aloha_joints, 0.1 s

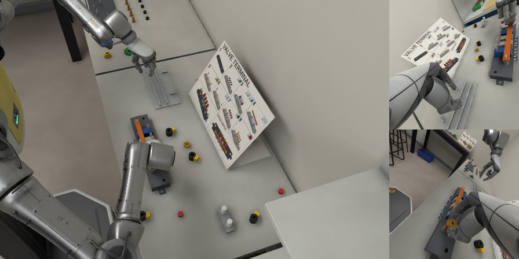R joints 35 50 -59 120 70 -56 -25, 476 -109 93, -1 0 -100, 0 100 0, 19, tips 16 32 133, 25 67 136, 7 67 135, -11 46 60. L joints 45 77 -76 119 46 -29 32, 564 298 143, 0 0 -100, -77 64 0, 15, tips 15 -29 134, 17 -73 136, 7 -47 80, -11 -43 71. Torso joints 840. Base. Camera 380 -796 1221, 21 56 -80, 95 -32 2
[0.787, 1.343, -1.335, 2.078, 0.804, -0.513, 0.565, 0.14, 0.015, -0.029, 0.134, 0.017, -0.073, 0.136, 0.007, -0.047, 0.080, -0.011, -0.043, 0.071, 0.614, 0.878, -1.024, 2.100, 1.226, -0.976, -0.445, 0.18, 0.016, 0.032, 0.133, 0.025, 0.067, 0.136, 0.007, 0.067, 0.135, -0.011, 0.046, 0.060, 0.840, 0.000, 0.000, 0.000]

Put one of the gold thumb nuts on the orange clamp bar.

[0.788, 1.342, -1.335, 2.077, 0.804, -0.512, 0.565, 0.14, 0.015, -0.029, 0.134, 0.017, -0.073, 0.136, 0.007, -0.047, 0.080, -0.011, -0.044, 0.071, 0.612, 0.875, -1.026, 2.093, 1.224, -0.973, -0.450, 0.04, 0.014, 0.045, 0.129, 0.025, 0.060, 0.133, 0.007, 0.062, 0.133, -0.011, 0.046, 0.060, 0.840, 0.000, 0.000, 0.000]
